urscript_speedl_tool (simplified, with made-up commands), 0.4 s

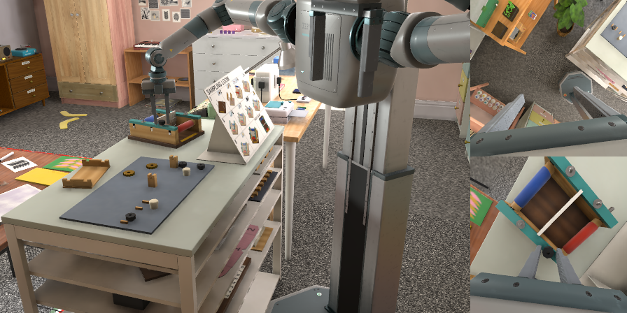R -311 594 1844, 1 100 -1, 99 -1 11, 38. L 183 202 839, 0 100 0, -45 0 89, 128. Base. Camera 698, -1 38 92, 100 2 0

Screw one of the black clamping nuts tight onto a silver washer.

right: speedl(in_tool([0.000, 0.000, -0.001, 0.00, 0.00, -2.11]), a=5)
right: rq_move(179)
left: speedl(in_tool([0.000, 0.000, 0.000, 0.00, 0.00, 0.00]), a=5)
left: rq_move(0)
set_base([0.000, 0.000, 0.000])
